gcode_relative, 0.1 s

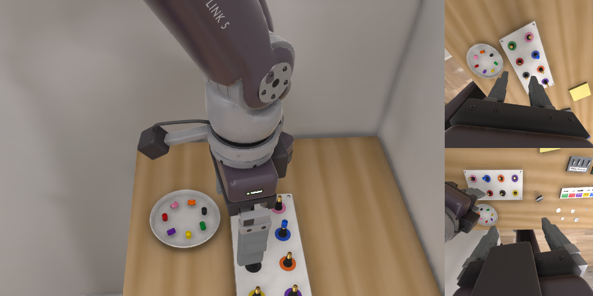R 414 -10 258, 0 0 -100, 0 -100 0, 94. L 471 112 148, 0 0 -100, 70 -72 0, 44. Camera 318 -321 718, 16 67 -72, 97 -23 0

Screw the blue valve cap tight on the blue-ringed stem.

M2
